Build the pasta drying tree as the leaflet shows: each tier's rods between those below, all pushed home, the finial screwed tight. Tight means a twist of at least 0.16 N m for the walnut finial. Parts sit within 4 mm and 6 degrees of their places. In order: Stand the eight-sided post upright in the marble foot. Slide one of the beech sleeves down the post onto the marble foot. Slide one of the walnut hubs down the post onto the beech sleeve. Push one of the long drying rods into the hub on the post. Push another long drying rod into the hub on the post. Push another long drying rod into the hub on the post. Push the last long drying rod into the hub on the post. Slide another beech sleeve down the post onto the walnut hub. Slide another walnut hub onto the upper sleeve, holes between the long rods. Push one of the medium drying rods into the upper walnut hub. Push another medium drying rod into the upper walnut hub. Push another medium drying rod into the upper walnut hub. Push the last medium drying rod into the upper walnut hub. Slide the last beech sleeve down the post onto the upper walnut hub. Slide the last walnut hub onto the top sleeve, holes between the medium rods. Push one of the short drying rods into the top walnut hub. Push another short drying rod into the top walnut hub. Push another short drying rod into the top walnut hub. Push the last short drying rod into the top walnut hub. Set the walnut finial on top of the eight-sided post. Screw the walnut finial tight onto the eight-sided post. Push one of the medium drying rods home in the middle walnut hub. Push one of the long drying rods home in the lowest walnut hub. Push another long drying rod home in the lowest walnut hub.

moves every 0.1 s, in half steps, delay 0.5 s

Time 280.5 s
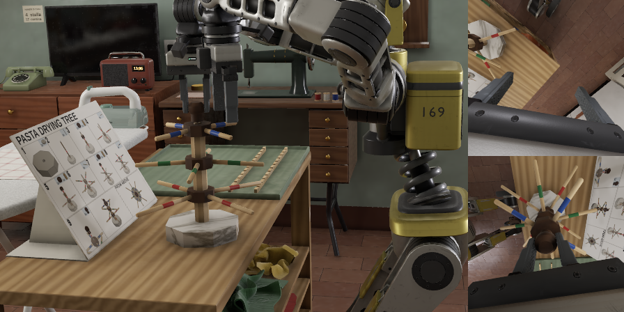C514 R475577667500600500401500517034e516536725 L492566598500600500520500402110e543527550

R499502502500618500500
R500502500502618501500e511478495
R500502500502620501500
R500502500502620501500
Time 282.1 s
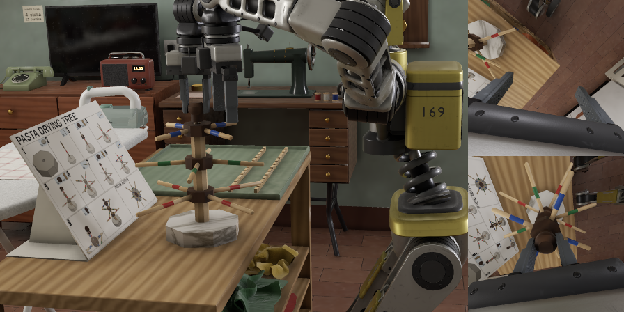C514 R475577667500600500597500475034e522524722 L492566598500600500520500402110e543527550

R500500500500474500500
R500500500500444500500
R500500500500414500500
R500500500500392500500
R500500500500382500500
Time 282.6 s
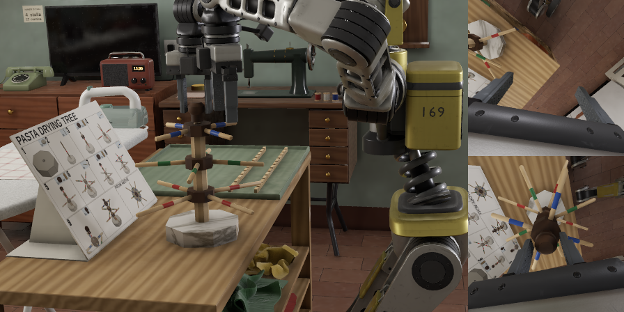C514 R475577667500600500595500469046e523523722 L492566598500600500520500402110e543527550

R500500500500382500500
R500500500500382500500
R500500500500382500500
R500500500500382500500
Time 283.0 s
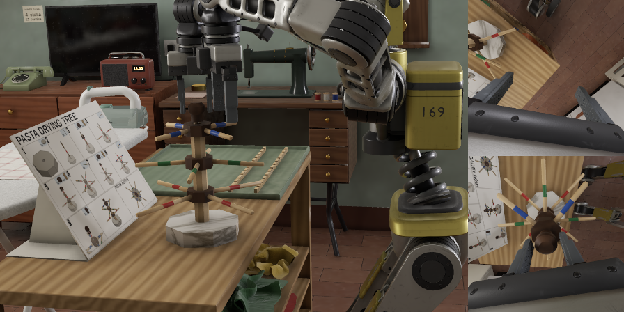C514 R475577667500600500599500516046e521525723 L492566598500600500520500402110e543527550

R500502500500382500500
R500500500500382500500
R500500500500382500500
R500500500500382500500
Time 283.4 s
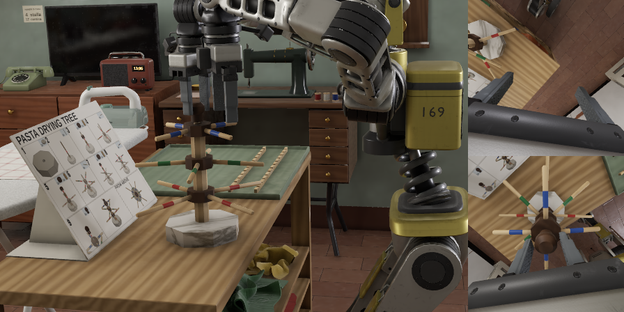C514 R475577667500600500551500586046e519529724 L492566598500600500520500402110e543527550

R500502500500380500500e497508501
R500500500500380500500
R500500500500382500500
R500500500500382500500
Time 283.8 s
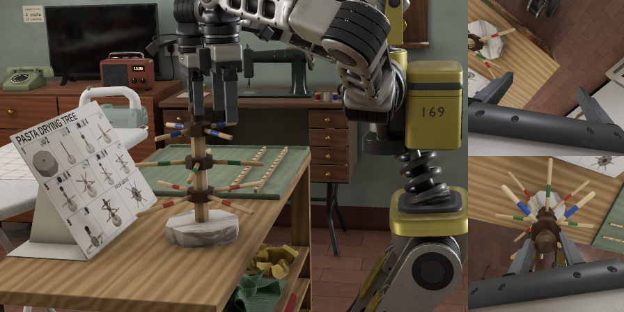C514 R475577667500600500467500594046e517533724 L492566598500600500520500402110e543527550

R500500500500382500500
R500500500500382500500
R500500500500384500500
R500500500500400500500
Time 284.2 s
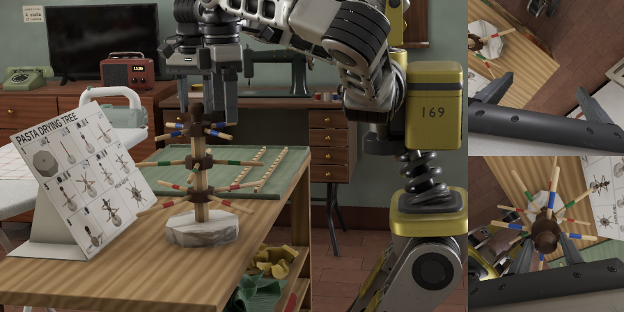C514 R475577667500600500406500534046e517535725 L492566598500600500520500402110e543527550

R500500500500422500500
R500500500500448500500
R500500500500470500478
R500500500500486500500
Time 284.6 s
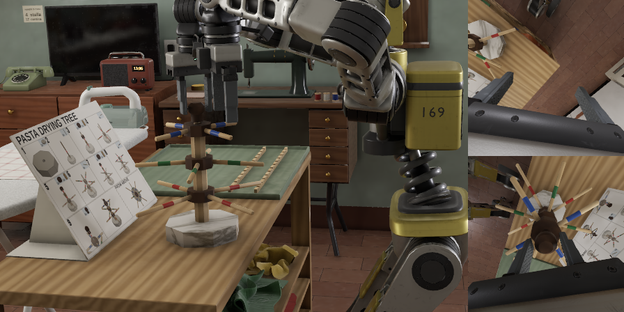C514 R475577667500600500413500450046e516538725 L492566598500600500520500402110e543527550

hold
hold
R500502500500506500500
R500502500500528500500
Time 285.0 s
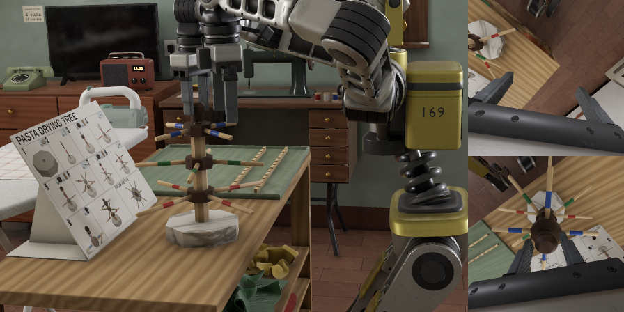C514 R475577667500600500449500414046e515540725 L492566598500600500520500402110e543527550

R500502500500554500500
R500502500500584500500
R500502500500606500500
R500502500500618500500
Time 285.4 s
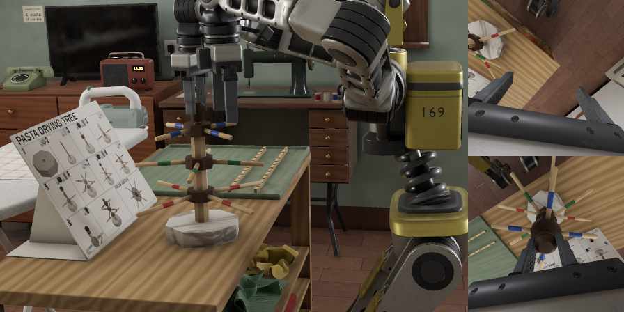C514 R475577667500600500452500412034e515540725 L492566598500600500520500402110e543527550

R500502500500620500500
R500502500500620500500
R500502500500618500500
R500502500500618500500e507482500
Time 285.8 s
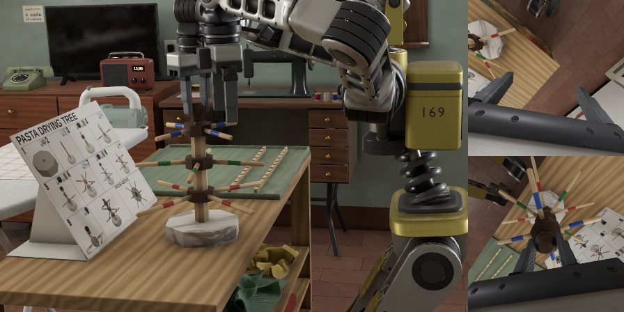C514 R475577667500600500417500444034e515539725 L492566598500600500520500402110e543527550

R499502502500618500500
R500502500500620500500
R500502500500620500500
R500502500500618500500
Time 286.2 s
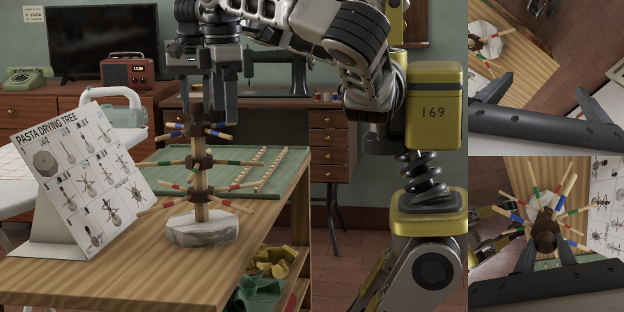C514 R475577667500600500404500528034e516537725 L492566598500600500520500402110e543527550

R500502500502618501500
R500502500500618500500
R499502502500618500500
R499502502500620500500
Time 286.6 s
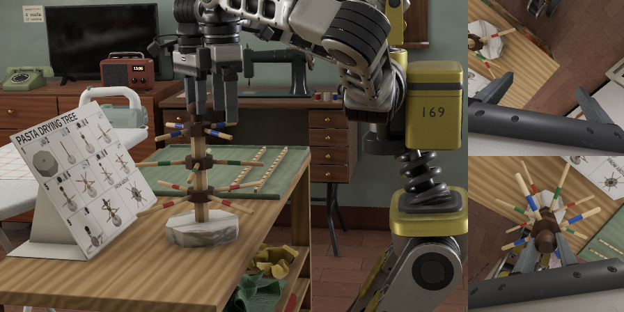C514 R475577667500600500460500592034e517533725 L492566598500600500520500402110e543527550

R498502499500620500500
R500502500503618499500
R500502500502614501500
R500502500500600500500e511480491
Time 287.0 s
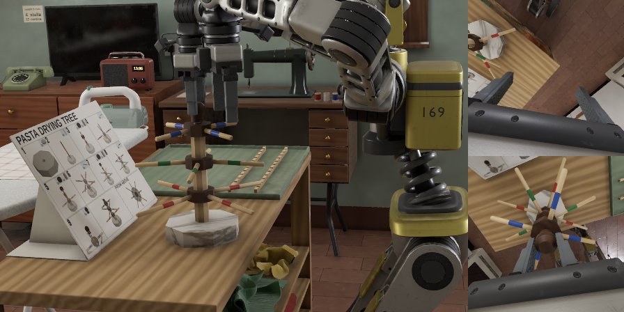C514 R475577667500600500544500590034e519530724 L492566598500600500520500402110e543527550

R500502500500578500500
R500502500500552500500
R500502500500530500515
R500502500500514500512
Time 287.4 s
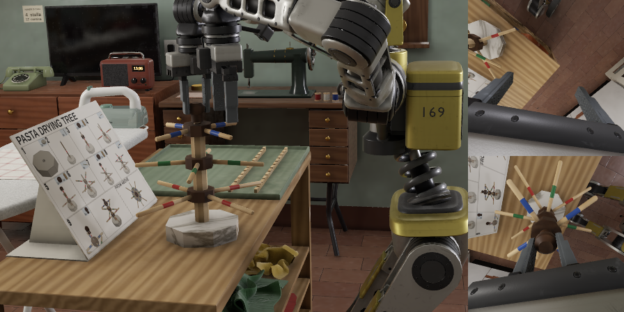C514 R475577667500600500597500524034e520527723 L492566598500600500520500402110e543527550

R500500500
hold
R500498500500500500500
hold
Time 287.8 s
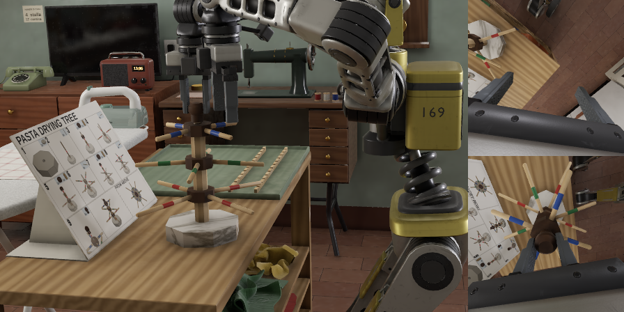C514 R475577667500600500596500471045e523524722 L492566598500600500520500402110e543527550

hold
R500500500500472500500
R500500500500442500500
R499502502500414500500
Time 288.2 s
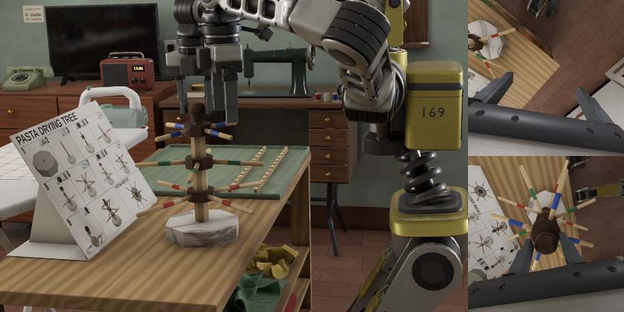C514 R475577667500600500595500469046e523523722 L492566598500600500520500402110e543527550

R500500500500394500500
R500500500500384500500
R498500499500382500500
R500500500500382500500
R500500500500382500500
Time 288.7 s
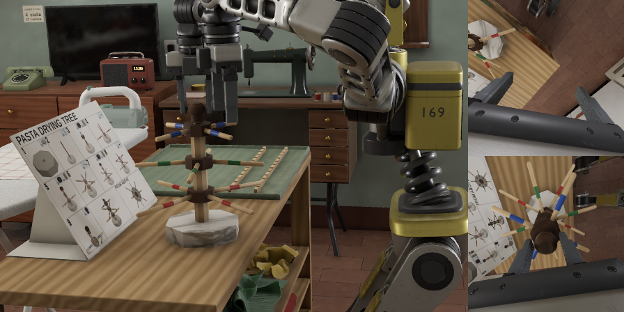C514 R475577667500600500599500489046e522524722 L492566598500600500520500402110e543527550

R500500500500382500500
R500502500500382500500
R500500500500382500500
R500500500500382500500
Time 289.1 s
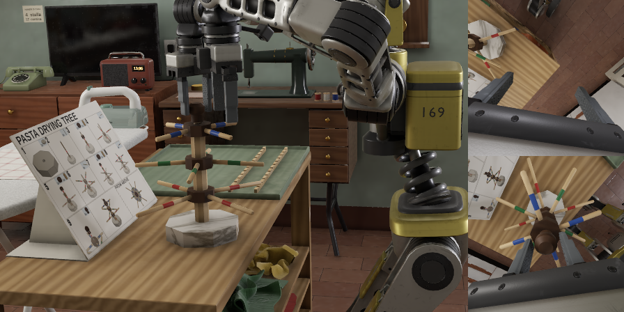C514 R475577667500600500576500565046e520528724 L492566598500600500520500402110e543527550

R500500500500382500500
R500502500500380500500
R500500500500380500500
R500500500500382500500
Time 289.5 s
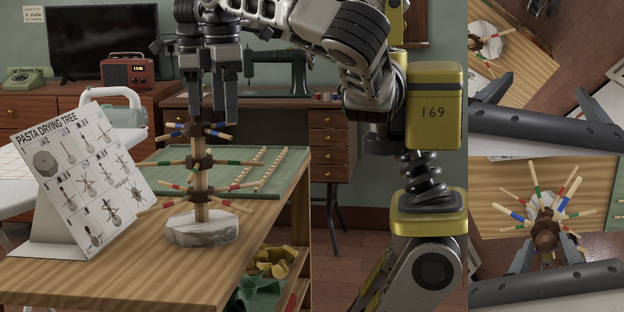C514 R475577667500600500488500599046e518533724 L492566598500600500520500402110e543527550

R500500500500382500500
R500500500500382500500
R500500500500382500500
R500500500500384500500
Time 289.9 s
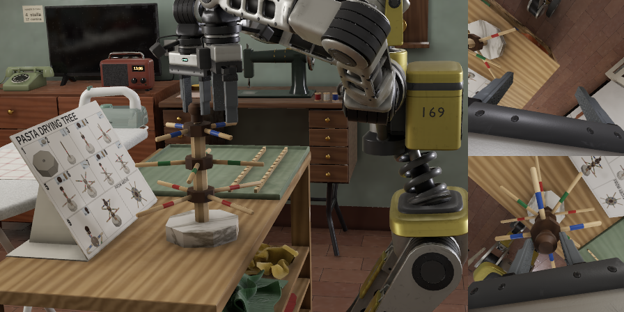C514 R475577667500600500422500563046e516536725 L492566598500600500520500402110e543527550

R500500500500400500500
R500500500500422500500
R500500500500448500500
R500500500500470500479
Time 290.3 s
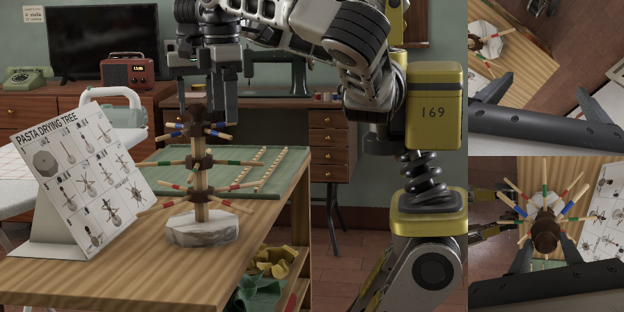C514 R475577667500600500405500470046e515539725 L492566598500600500520500402110e543527550

R500500500501486498500
hold
hold
R500500500500506500500
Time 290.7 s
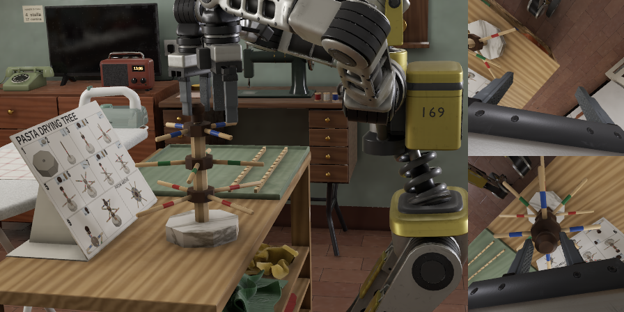C514 R475577667500600500440500420046e515540725 L492566598500600500520500402110e543527550

R500500500500528500500
R500502500500554500500
R500502500500584500500e504486501
R500502500500606500500
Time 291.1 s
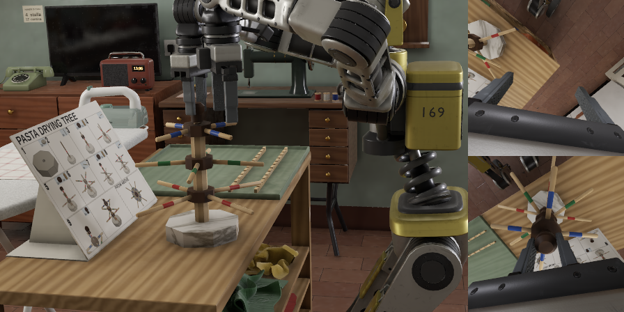C514 R475577667500600500452500412035e515540724 L492566598500600500520500402110e543527550

R500502500500616500500
R500502500500618500500
R500502500500620500500
R500502500500620500500
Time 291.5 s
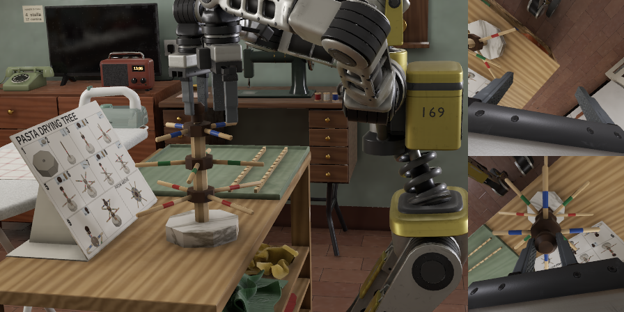C514 R475577667500600500435500424035e515540725 L492566598500600500520500402110e543527550

R500502500500618500500
R500502500500618500500
R500502500500620500500
R500502500500620500500
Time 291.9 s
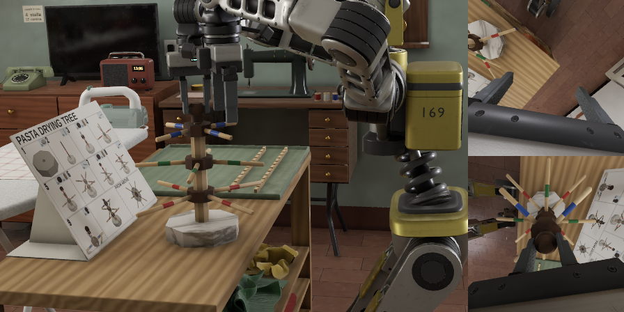C514 R475577667500600500400500506035e516537725 L492566598500600500520500402110e543527550

R500502500500618500500
R500502500500618500500
R498502499500618500500
R498502499500618500500
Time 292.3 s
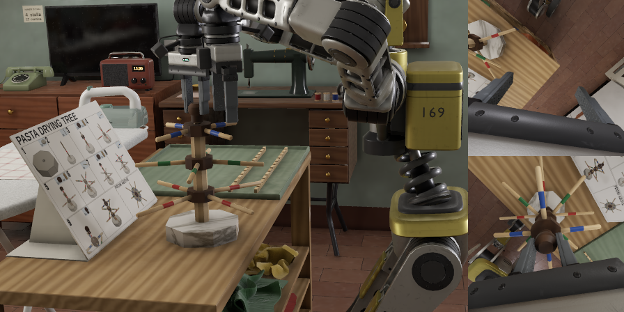C514 R475577667500600500432500574035e517535725 L492566598500600500520500402110e543527550

R499502502500620500500
R499502502500620500500
R500502500500618500500e511476491
R500502500500614500500
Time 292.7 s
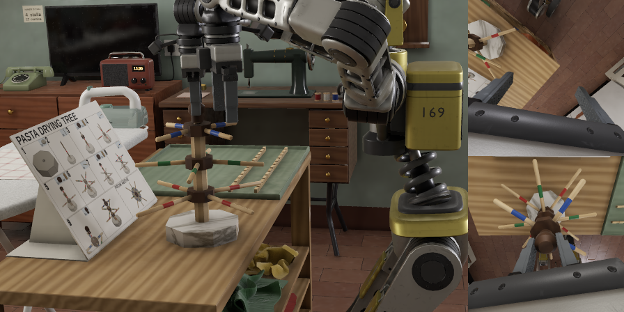C514 R475577667500600500524500597035e518531724 L492566598500600500520500402110e543527550

R500502500502600501500
R500502500500578500500
R500502500500552500500
R499502502500530500514
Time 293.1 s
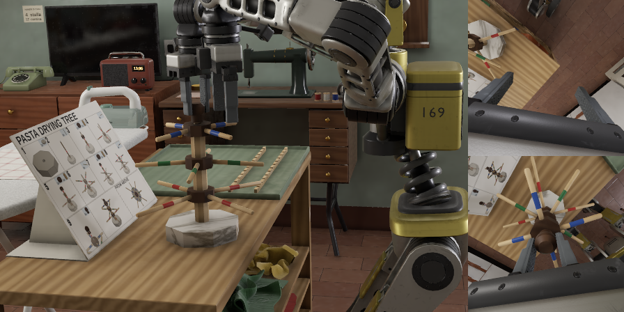C514 R475577667500600500585500553035e520529724 L492566598500600500520500402110e543527550

R500502500500514500511
hold
R500498500
hold
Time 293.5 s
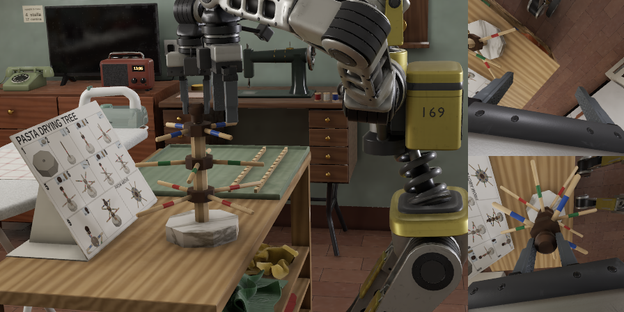C514 R475577667500600500599500483035e522524722 L492566598500600500520500402110e543527550

hold
hold
hold
hold
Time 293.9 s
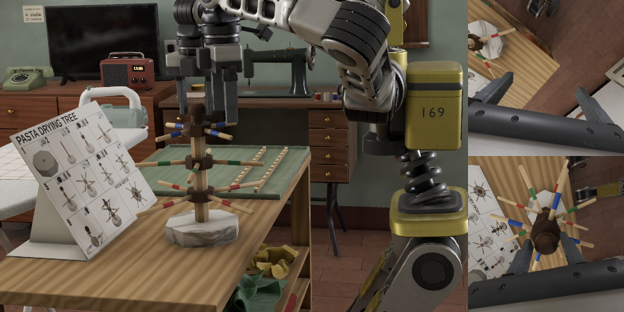C514 R475578667500600500595500469049e522524722 L492566598500600500520500402110e543527550

R500500500500474500500
R500500500500444500500
R500500500500414500500
R500500500501394498500
R500500500501384498500
R500502500500382500500
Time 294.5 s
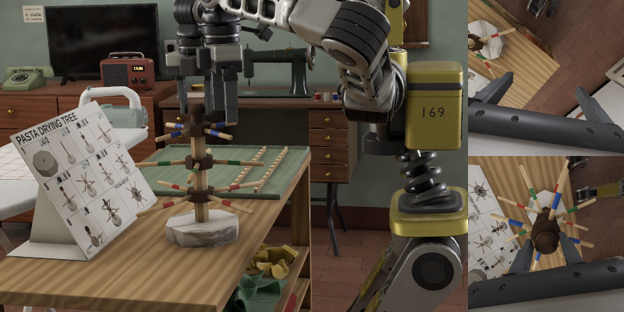C514 R475578667500600500595500470046e522524722 L492566598500600500520500402110e543527550

R500500500499380502500
R500500500500380500500
R500500500500382500500
R500502500500382500500
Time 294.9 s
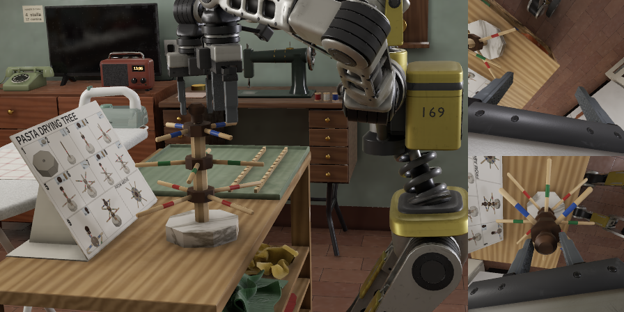C514 R475577667501600500593499537046e520528723 L492566598500600500520500402110e543527550

R500500500500382500500
R500500500500382500500
R500500500500382500500
R500500500500382500500
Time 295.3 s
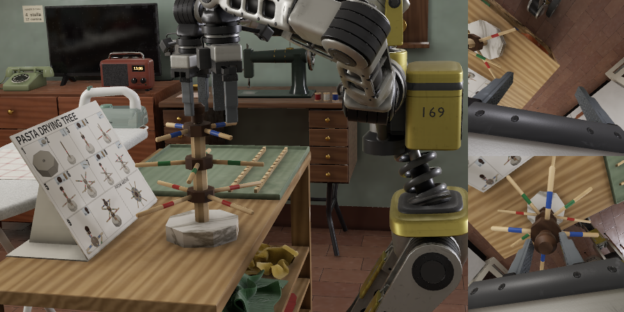C514 R475578667500600500531500595046e518532724 L492566598500600500520500402110e543527550

R500500500500382500500
R500500500500380500500
R500500500500380500500
R500500500500382500500
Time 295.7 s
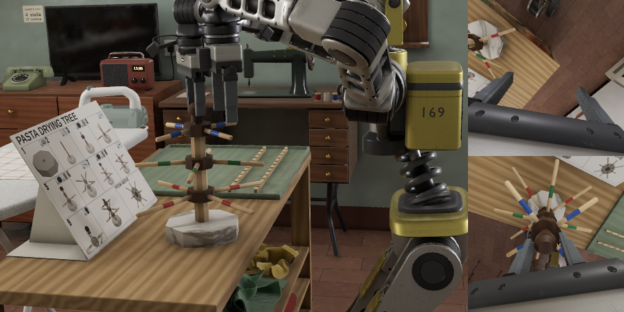C514 R475577667500600500456500590046e517534725 L492566598500600500520500402110e543527550

R500502500500382500500
R500500500501384498500
R500500500501400498500
R499500497500422500500
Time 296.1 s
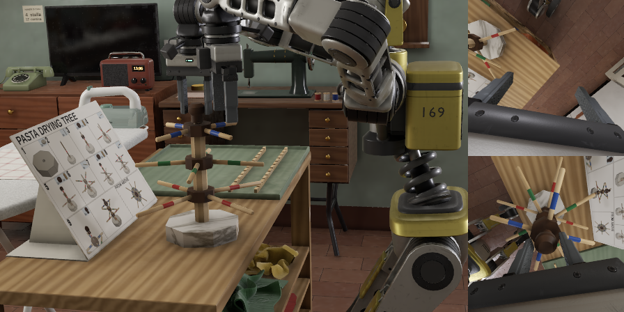C514 R475578667500600500403500524046e516537725 L492566598500600500520500402110e543527550

R500500500500448500500
R500500500500470500479
R500500500500486500500
hold
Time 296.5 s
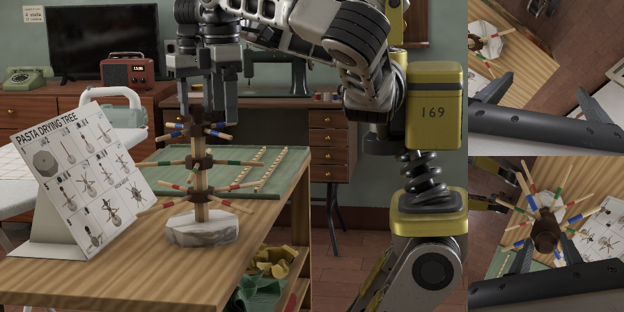C514 R475578667500600500419500441046e515540725 L492566598500600500520500402110e543527550

hold
R500500500500506500500
R500500500500528500500
R500500500500554500500
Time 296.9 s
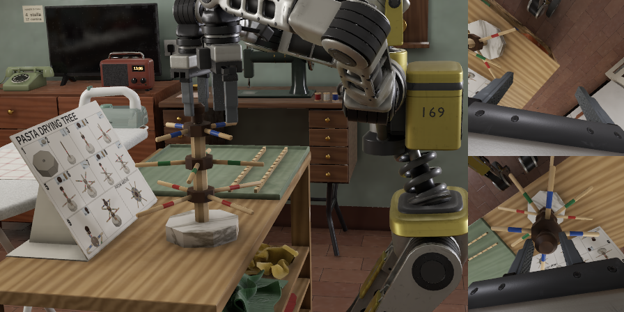C514 R475578667500600500451500413034e515541725 L492566598500600500520500402110e543527550

R500500500500584500500
R500500500500606500500e506482502
R500500500500616500500
R500500500500620500500
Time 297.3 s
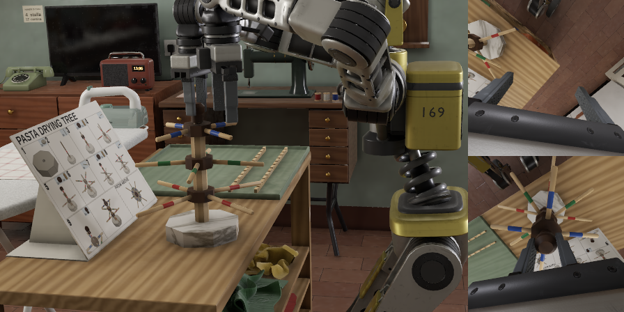C514 R475578667500600500449500414034e515541725 L492566598500600500520500402110e543527550

R500500500500620500500
R500500500500618500500
R500500500502618501500
R500500500502618501500
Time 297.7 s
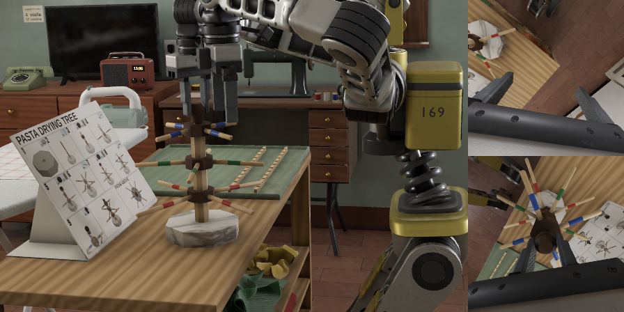C514 R475578667500600500412501453034e515539725 L492566598500600500520500402110e543527550

R500500500502618501500
R499500502502620501500
R499500502502620501500
R499500502502618501500
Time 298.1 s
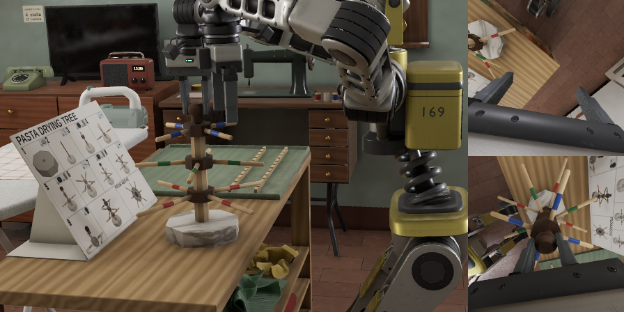C514 R475578667501600500407500538034e516536725 L492566598500600500520500402110e543527550

R500500500502618501500
R500500500500620500500
R500500500500620500500
R499500502500618500500
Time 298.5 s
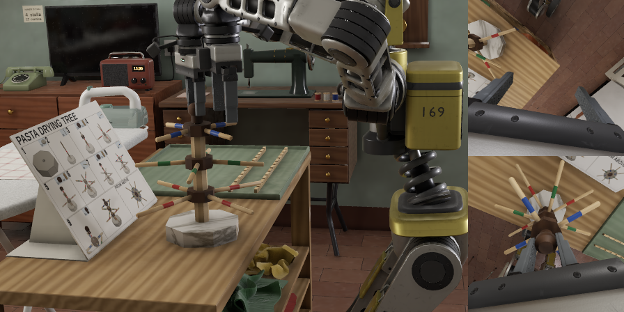C514 R475578667500600500481500598034e518533725 L492566598500600500520500402110e543527550

R500500500500618500500
R500500500500616500500
R500500500501600498500
R500500500500578500500
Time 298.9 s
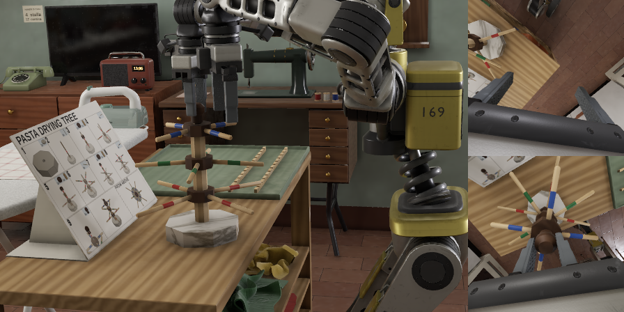C514 R475578667500600500554500584034e519530724 L492566598500600500520500402110e543527550

R500500500500552500500
R500500500500530500514
R500500500500514500512
hold
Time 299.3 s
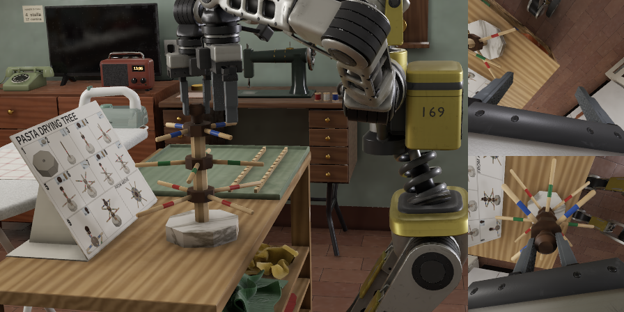C514 R475578667500600500599500513034e521527723 L492566598500600500520500402110e543527550

hold
hold
hold
R500500500500474500500
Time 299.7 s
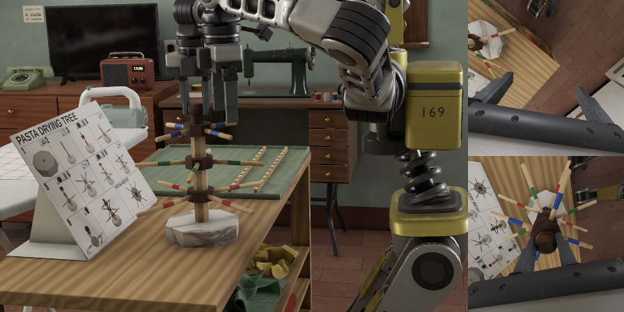C514 R475578667500600500595500470048e522525722 L492566598500600500520500402110e543527550

R500500500500444500500
R500502500500416500500
R500500500500396500500
R500500500500386500500
R500500500500384500500
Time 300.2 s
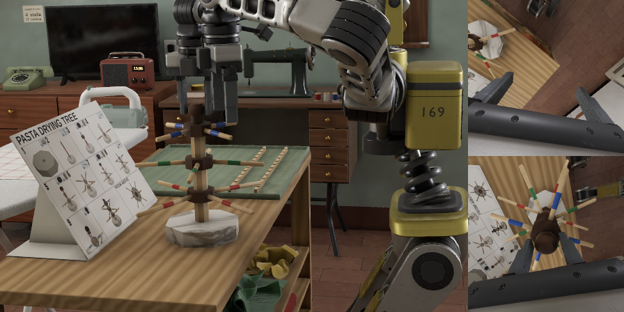C514 R475578667500600500596500471046e522525722 L492566598500600500520500402110e543527550

R500500500500384500500
R500500500500384500500
R500500500500384500500
R500500500500384500500e497508501
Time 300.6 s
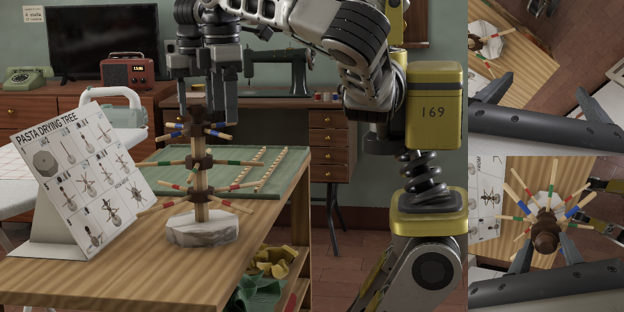C514 R475578667500600500589500546046e520529724 L492566598500600500520500402110e543527550

R500500500500384500500
R500500500500384500500
R500500500500384500500
R500500500500384500500
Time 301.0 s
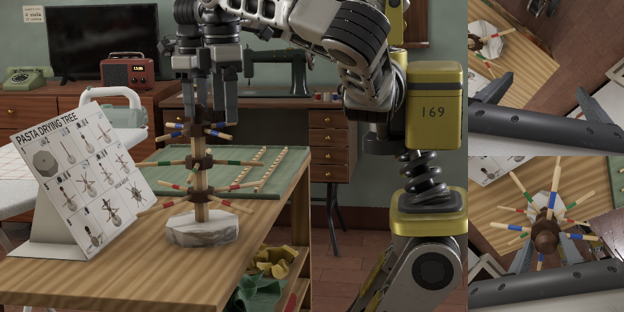C514 R475578667500600500534500594046e518531724 L492566598500600500520500402110e543527550

R500502500500384500500
R500500500500384500500
R500500500500384500500
R500500500500384500500
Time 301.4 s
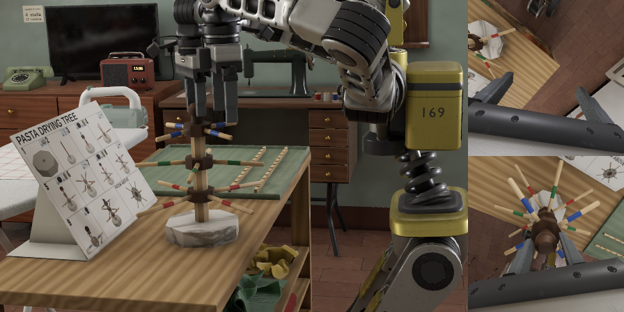C514 R475578667500600500451500587046e517534725 L492566598500600500520500402110e543527550

R500500500500384500500
R500500500500386500500
R500500500500386500500
R500500500500388500500
